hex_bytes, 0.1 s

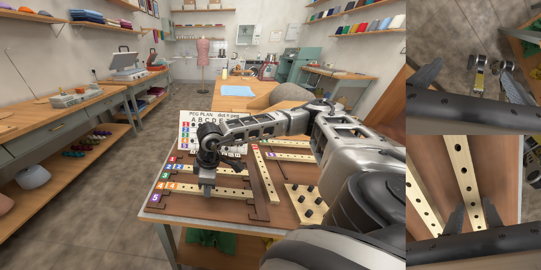R 16 401 287, -1 100 0, -12 0 -99, 36. L -357 255 14, 0 100 0, 81 0 59, 110. Base. Head -36 33. Camera 438, 0 55 84, 100 0 0

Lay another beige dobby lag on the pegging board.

8797BD742800800800ACD800800800800800800000800800800800800
